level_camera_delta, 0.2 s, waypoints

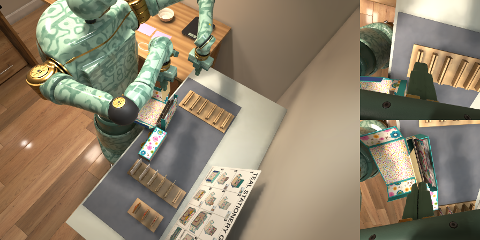R -15 813 577, 7 99 -15, 91 -13 -40, 0. L 149 879 723, -1 100 1, 83 1 -55, 0. Base. Camera 1875, 6 89 46, 100 -7 0

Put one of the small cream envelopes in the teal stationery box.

R499509501 L500500500 B500500500
